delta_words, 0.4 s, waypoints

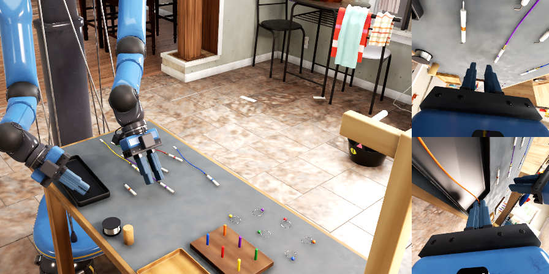R -298 681 963, 80 58 -13, 58 -70 43, 3. L -118 666 997, 38 82 -43, 75 0 66, 22. Camera 719, 1 48 88, 100 -3 0

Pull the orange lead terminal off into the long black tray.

R right 1 down 7 near 1 tipaway 0 open 15 L right 28 away 6 ccw 2
